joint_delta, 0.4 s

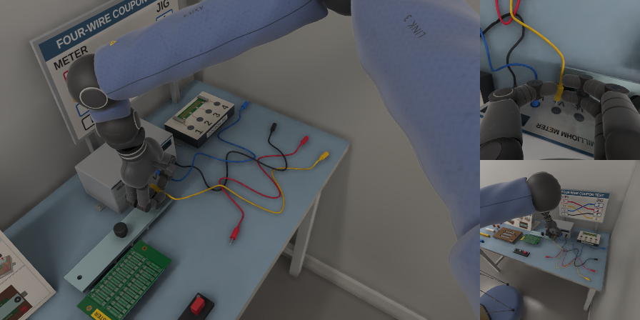R joints 96 36 -117 97 -74 -8 36, 791 -296 40, 7 -20 -98, -41 89 -21, 5, tips 0 -15 157, 15 12 159, -15 13 160. Torso joints 734. Base. Camera 230 -89 759, 53 -43 -73, -63 -78 0

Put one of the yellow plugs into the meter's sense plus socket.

R501496500498500498497495t500504498i500496498m500496498 B500500500
